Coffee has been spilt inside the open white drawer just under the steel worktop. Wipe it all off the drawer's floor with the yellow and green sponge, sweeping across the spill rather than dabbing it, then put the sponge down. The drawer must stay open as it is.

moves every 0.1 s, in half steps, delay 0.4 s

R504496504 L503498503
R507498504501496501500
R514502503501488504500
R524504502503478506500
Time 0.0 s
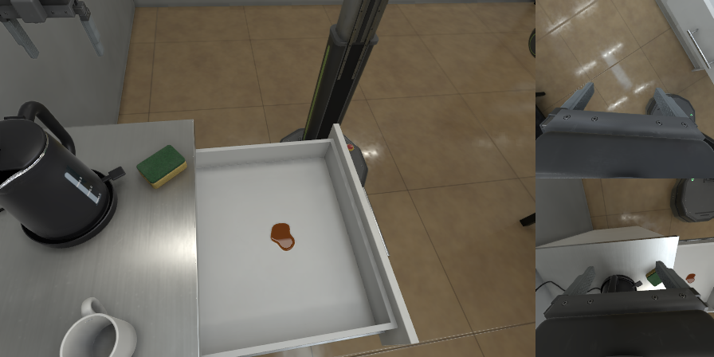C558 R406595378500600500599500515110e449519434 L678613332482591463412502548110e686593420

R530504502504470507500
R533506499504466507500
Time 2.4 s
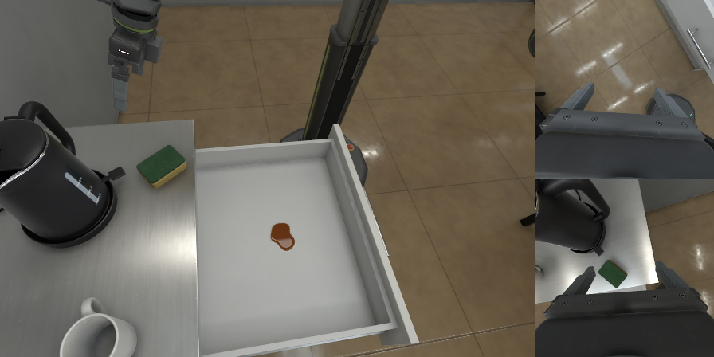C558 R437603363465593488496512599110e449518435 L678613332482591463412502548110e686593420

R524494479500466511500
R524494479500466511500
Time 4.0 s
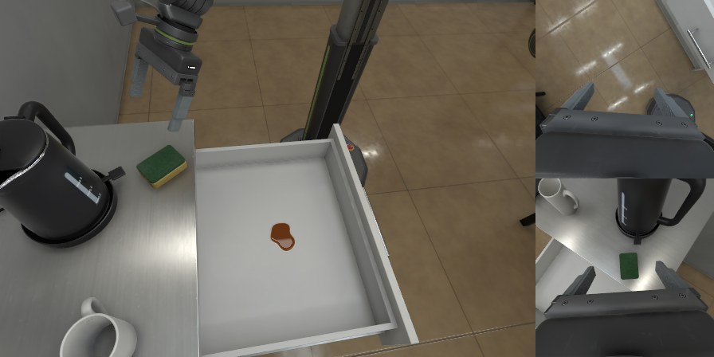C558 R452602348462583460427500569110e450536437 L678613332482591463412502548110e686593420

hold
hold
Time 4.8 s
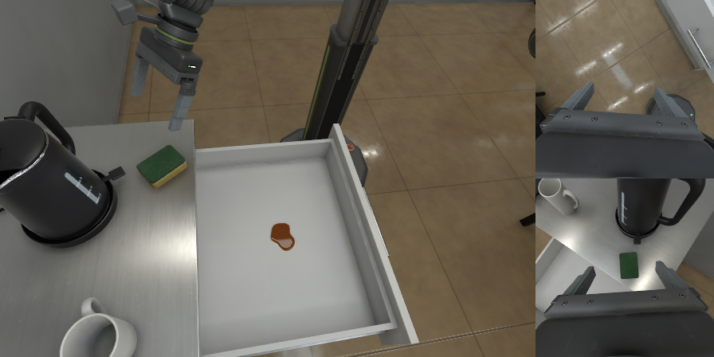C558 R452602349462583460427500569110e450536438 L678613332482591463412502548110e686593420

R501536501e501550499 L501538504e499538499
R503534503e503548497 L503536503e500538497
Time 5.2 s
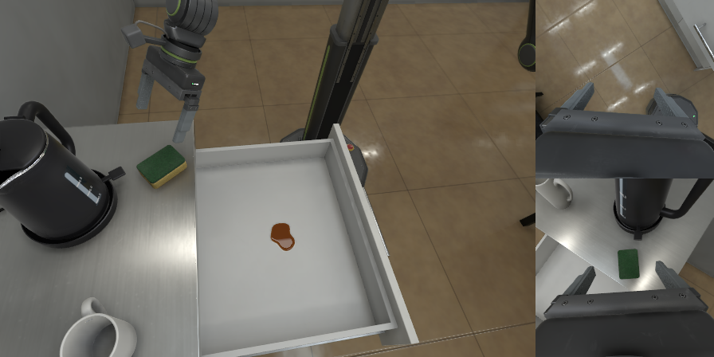C558 R452612349462584460428500569110e450545438 L678623332482591463412502548110e685601420

R500534503e500544497 L501534501e499536496
R500530503e500538497 L501530501e500536494
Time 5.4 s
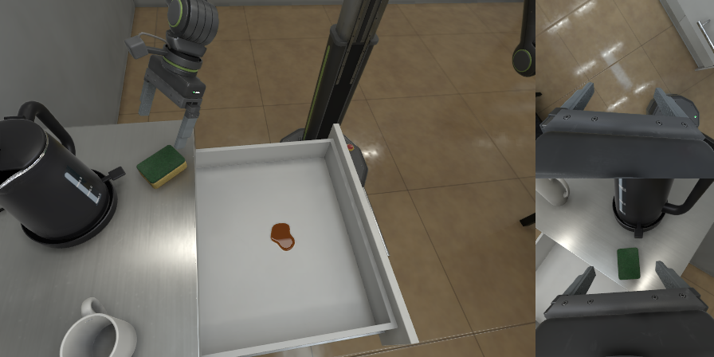C558 R452617349462584460428500569110e450550438 L678628332482591463412502548110e685605420

R501518504e497522494 L503520503e503532492
R503506503 L503508503
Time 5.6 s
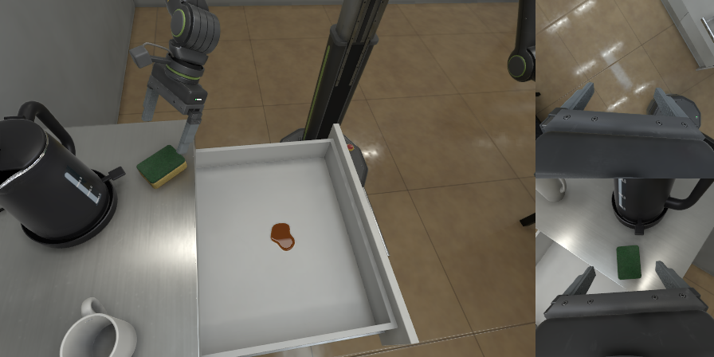C558 R452621349462583460428500569110e450555438 L678632332482591463412502548110e685610420

hold
hold
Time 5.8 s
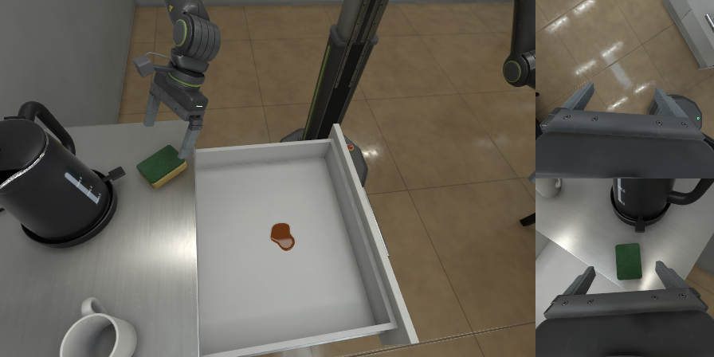C558 R452625349462584460428500569110e450559438 L678636332482591463412502548110e685614420

R500498506
hold
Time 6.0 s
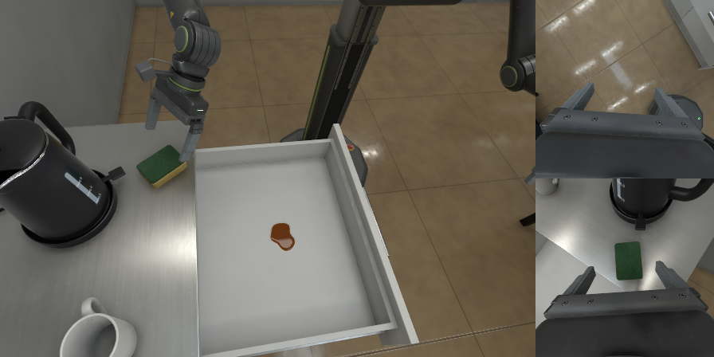C558 R452627349462583460428500569110e450560438 L678638332482591463412502548110e686618420

R500502503500500500478
R496512501
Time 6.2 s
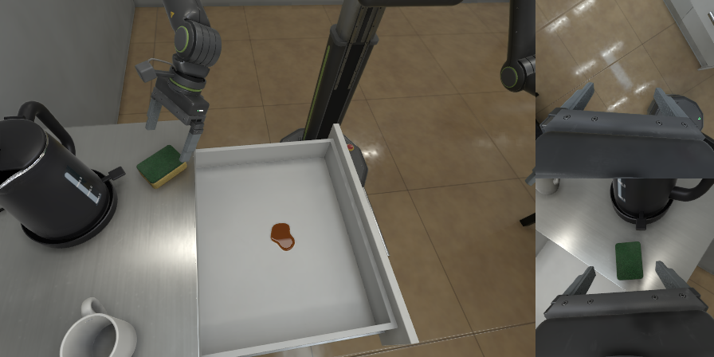C558 R452627348462583460427500569110e449560437 L678637332482591463412502548110e686618419

R490526498
R482542495
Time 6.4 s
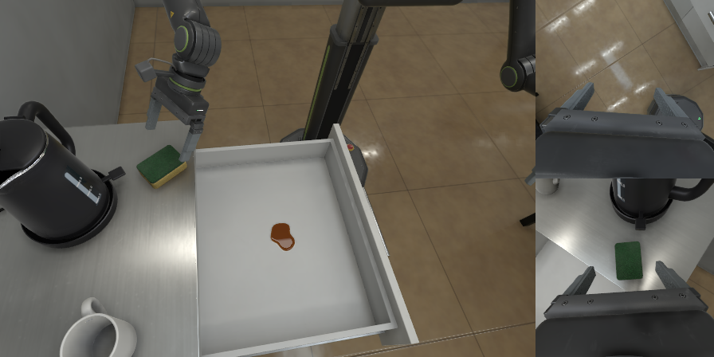C558 R452627349462583460428500569110e449560438 L678637332482591463412502548110e686618420

R477552494500502503500
R482550493
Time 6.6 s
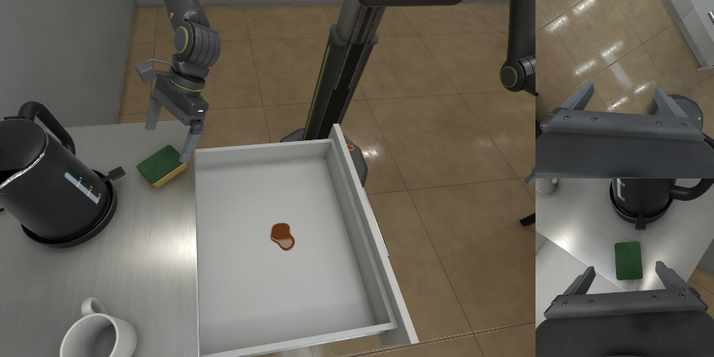C558 R452627349462584460427500569110e450561438 L678638332482591463412502548110e686618420

R490542493500500500467
R494532494
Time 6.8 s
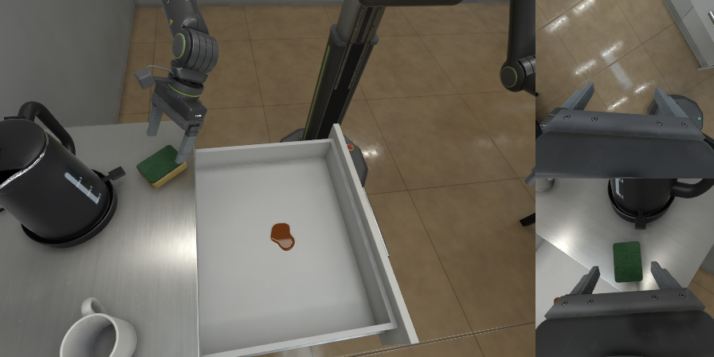C558 R450631348462584460428500569088e450565438 L678638332482591463412502548110e686618420

R497522497
R499510501
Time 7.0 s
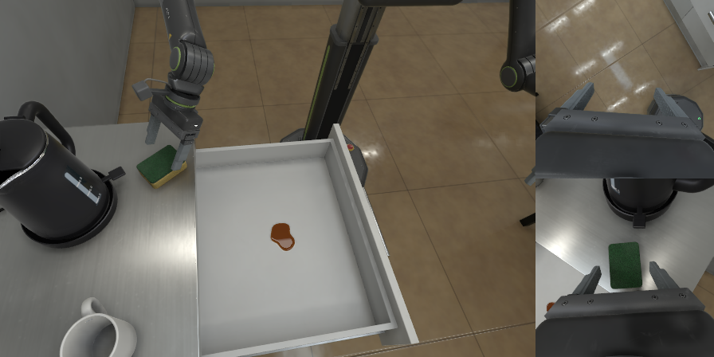C558 R447637347461583461428500570088e453574439 L678638332482591463412502548110e686618420

hold
L499500501
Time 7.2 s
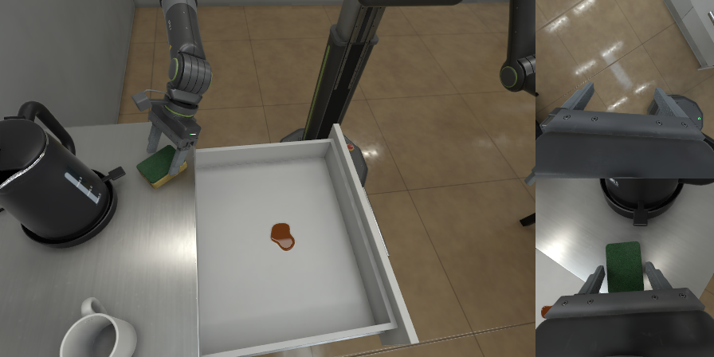C558 R446642346462584461428500569067e455581439 L678638332482591463412502548110e686618420

hold
R500498503
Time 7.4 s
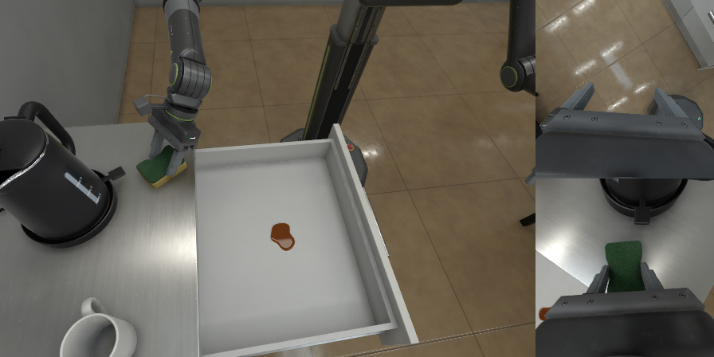C558 R446644345462583460428500569056e456584439 L678638332482591463412502548110e686618420

R500486503
R506470503500498500500
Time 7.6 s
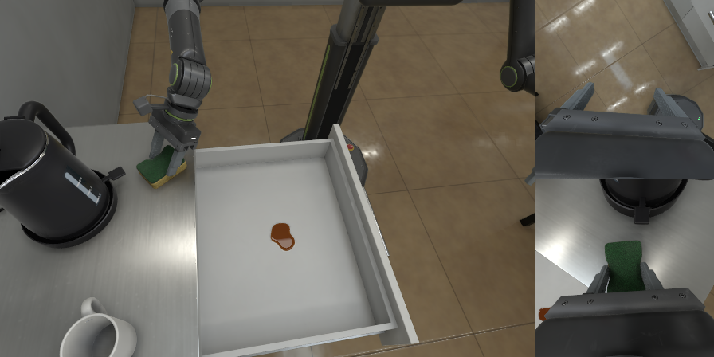C558 R446644345462583460428500569056e456584439 L678638333482591463412502548110e686618420

R527454502500494500500
R555450503500490500500
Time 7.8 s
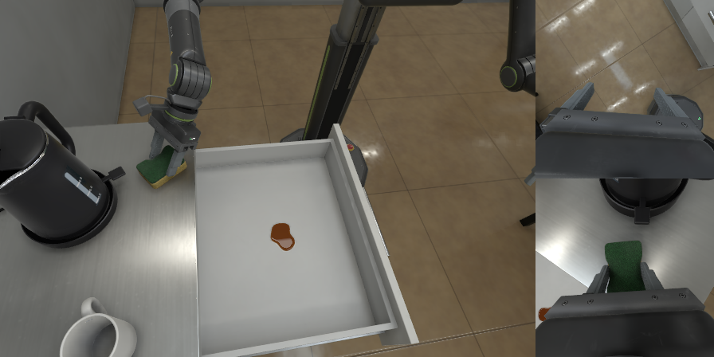C558 R446644345462583460428500569056e457584439 L678638332482591463412502548110e686618420

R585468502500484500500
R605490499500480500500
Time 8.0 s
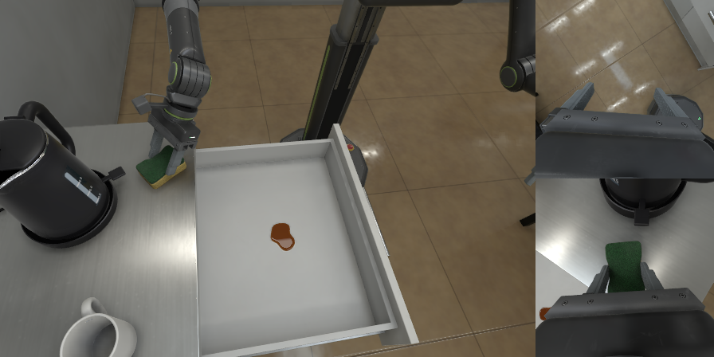C558 R446642345462583460428500569056e456583438 L678638332482591463412502548110e686618420

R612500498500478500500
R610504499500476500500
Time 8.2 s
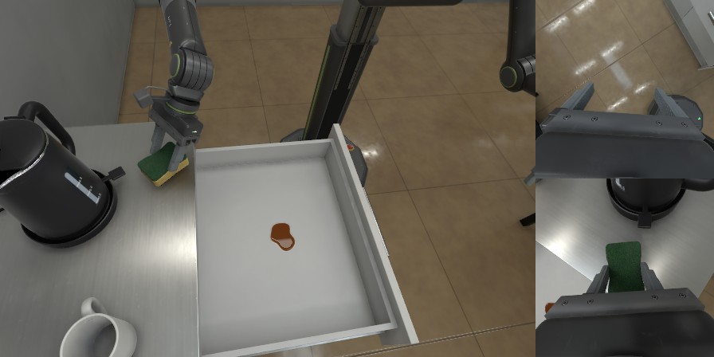C558 R450637345463583459426500567057e454579438 L678638332482591463412502548110e686618420

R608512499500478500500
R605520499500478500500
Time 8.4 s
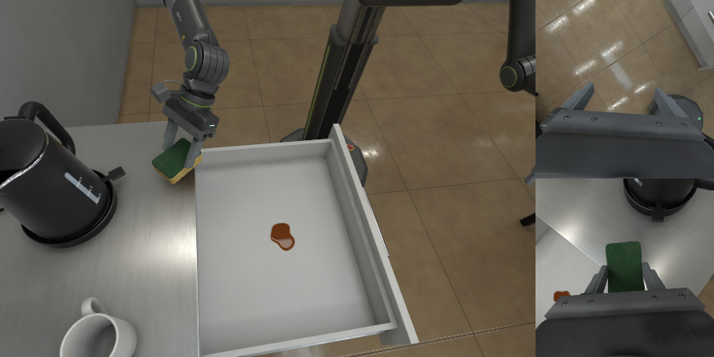C558 R460635345466583457421500562061e454578438 L678638332482591463412502548110e686618420

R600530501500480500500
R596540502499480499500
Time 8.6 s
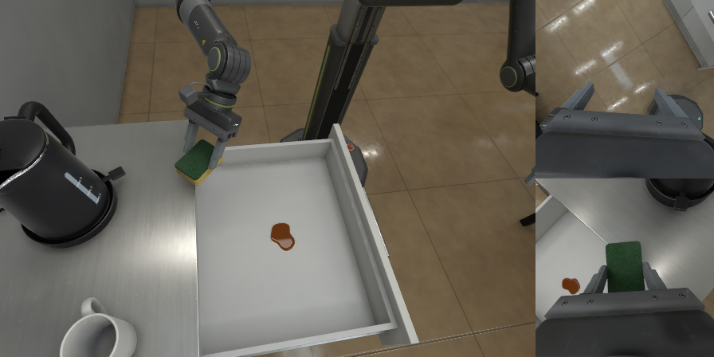C558 R472635345469583454416499555063e458587437 L678638332482591463412502548110e686618420

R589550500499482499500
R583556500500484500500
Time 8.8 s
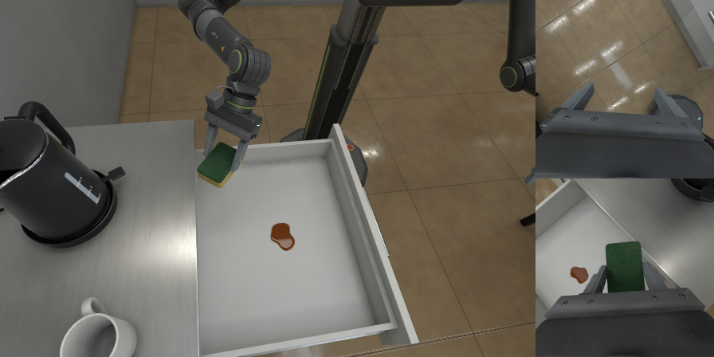C558 R484637344473583452412499548064e464597436 L678638332482591463412502548110e686618420

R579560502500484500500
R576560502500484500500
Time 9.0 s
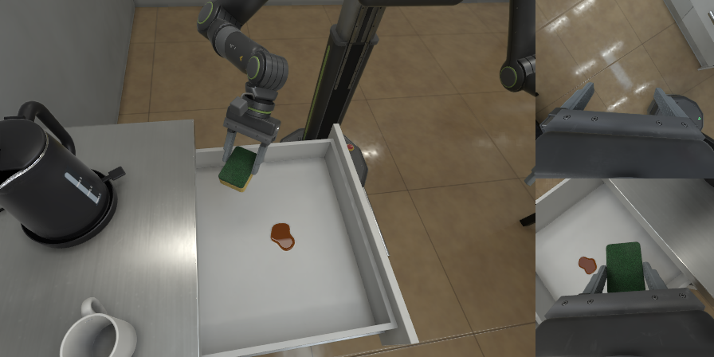C558 R495641344477583450409499541064e474609436 L678638332482591463412502548110e686618420

R572560503500486500500
R565552501499488499500
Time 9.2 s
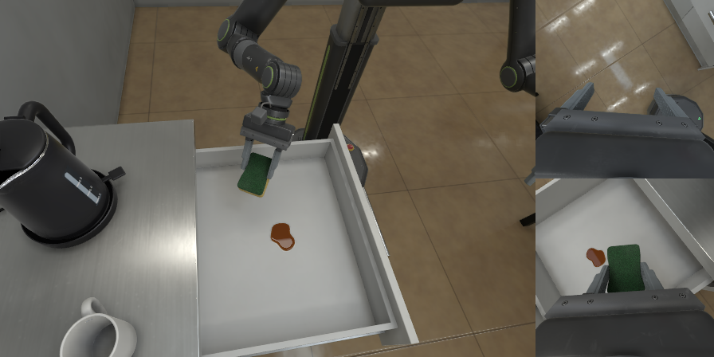C558 R504647344481583448406500534056e486619438 L678638332482591463412502548110e686618420

R545538501499490499500
R525522501500494500500
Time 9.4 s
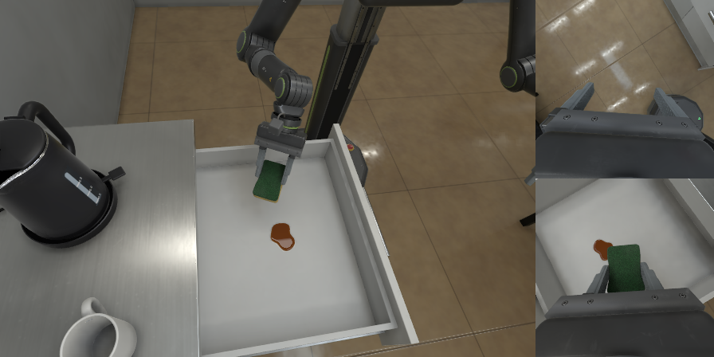C558 R513653344484583447404499528056e498626440 L678638332482591463412502548110e686618420

R510508502
hold
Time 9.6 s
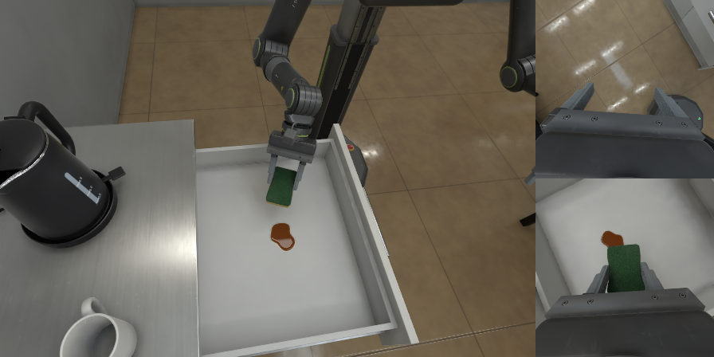C558 R521660344487584447403499523056e509631442 L678638332482591463412502548110e686618420

hold
hold
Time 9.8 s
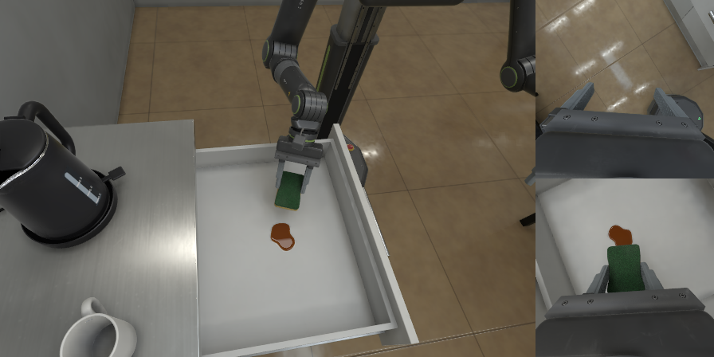C558 R525664344489583446402500520056e516633444 L679638332482591463412502548110e686618420

R500500503
R499500499
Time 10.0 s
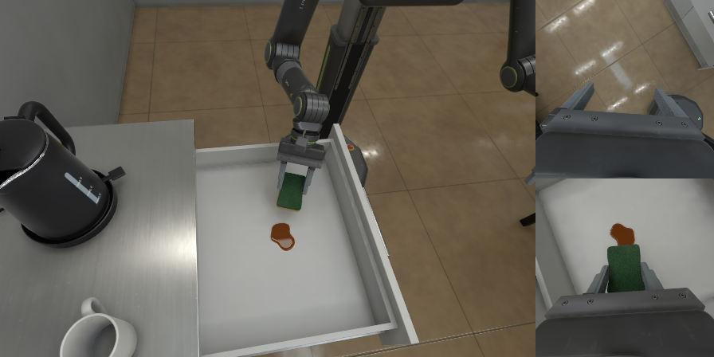C558 R526664344489583446402499520056e518633444 L678638332482591463412502548110e686618420

R496500487500498500500
R492500469500494500500
